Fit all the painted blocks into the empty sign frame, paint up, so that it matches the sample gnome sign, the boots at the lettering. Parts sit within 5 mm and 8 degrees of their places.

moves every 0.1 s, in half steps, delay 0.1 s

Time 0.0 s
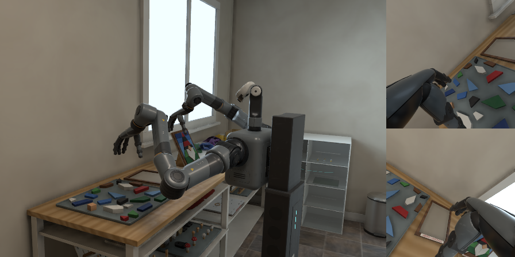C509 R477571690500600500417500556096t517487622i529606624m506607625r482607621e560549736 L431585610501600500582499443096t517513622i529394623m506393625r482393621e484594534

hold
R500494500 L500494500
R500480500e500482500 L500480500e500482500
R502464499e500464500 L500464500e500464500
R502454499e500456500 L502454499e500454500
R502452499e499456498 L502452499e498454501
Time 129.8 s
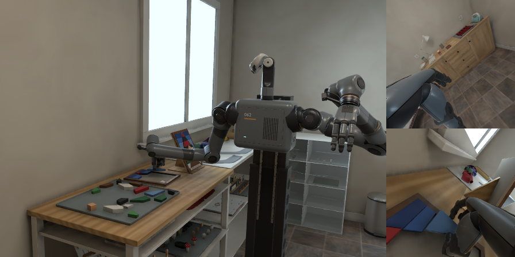C509 R448640740500600500532500595017t517523608i526569609m506544565r487542558e528607712 L622551520500600501547499588096t517513622i529394623m506393625r482393621e692560581

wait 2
R501502502
R503504501500498500500
R504506500
R504508500500498500500
R504508500500498500500
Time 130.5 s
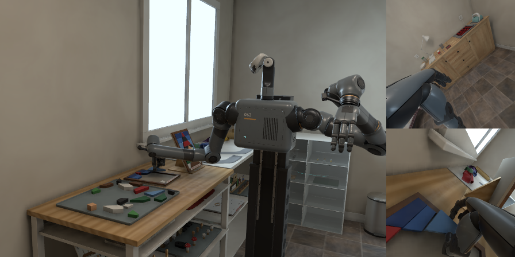C509 R448641741500600500531500595017t517523608i526569609m506544565r487542558e529607712 L622551520500600501547499588096t517513622i529394623m506393625r482393621e692560581

R503506501500498500500
R502506499
R502508499498498501500
R500508500
R500506500
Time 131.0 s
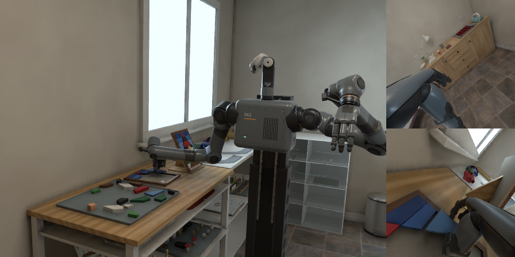C509 R449643741500600499529501596017t517523608i526569609m506544565r487542558e531608712 L622551520500600501547499588096t517513622i529394623m506393625r482393621e692560581

R499508498
R500508500
R500506500
R500506500
R499504503
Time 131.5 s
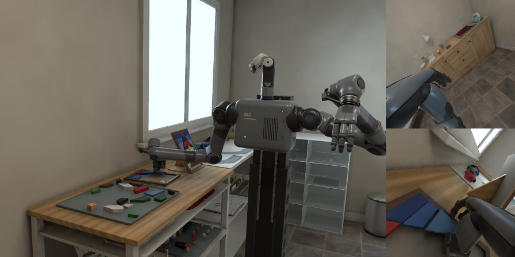C509 R449645741500600499529501596017t517523608i526569609m506544565r487542558e531608712 L622551520500600501547499588096t517513622i529394623m506393625r482393621e692560581

R496502506
R494500507
R494500507
R496500506
hold
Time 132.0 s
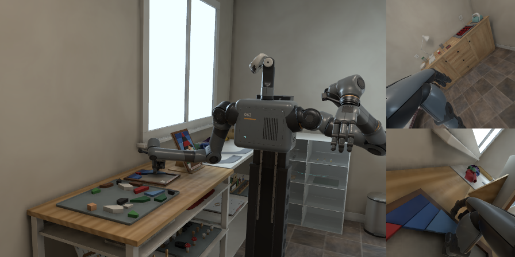C509 R448646742500600499529501596017t517523608i526569609m506544565r487542558e530607712 L622551520500600501547499588096t517513622i529394623m506393625r482393621e692560581

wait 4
Rt501502499i500499500
Rt499500500i500499500
Rt500499500i500501500
Rt500498500i500502500
Rt500497500i500503500
Rm500500501r500500501
Rt500499500i500502500m500500505r500499504
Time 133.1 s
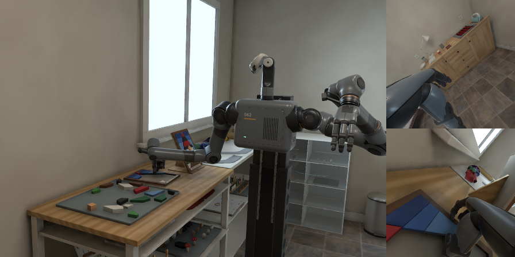C509 R448646742500600499529501596020t516520608i526571609m506544565r487542558e530607712 L622551520500600501547499588096t517513622i529394623m506393625r482393621e692560581

Rt501500500m500500506r500499505
Rm500500506r500499506
Rm500500505r500500505
hold
Rr500500502
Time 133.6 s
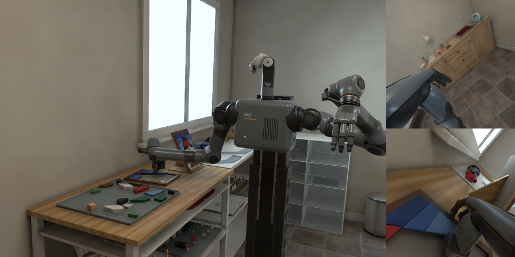C509 R448646742500600499529501596021t517520608i526573609m506543573r487540565e530607712 L622551520500600501547499588096t517513622i529394623m506393625r482393621e692560581

hold
R500494500502500499500
R499482498
R496472491502492499500
R488468477500480500500
R479470459500464500500e506494515
